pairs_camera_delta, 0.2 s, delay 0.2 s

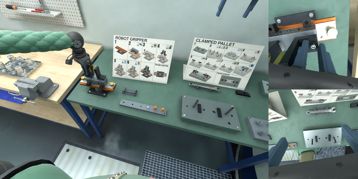R 463 -358 596, 0 65 76, 99 11 -10, 110. L -302 -113 799, 0 65 76, -78 -47 41, 20. Base. Head 8 49. Camera 1554, 0 -64 -76

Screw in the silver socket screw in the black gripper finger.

R: position x=+0 y=+0 z=+0 rotation rx=+0.1 ry=+0.0 rz=+0.0 | L: position x=+0 y=+0 z=-1 rotation rx=+0.4 ry=-4.0 rz=-4.9 grip=+3 | base forward=+0 left=+0 turn_left=+0.0 | head pan=+0.0 tilt=-0.1
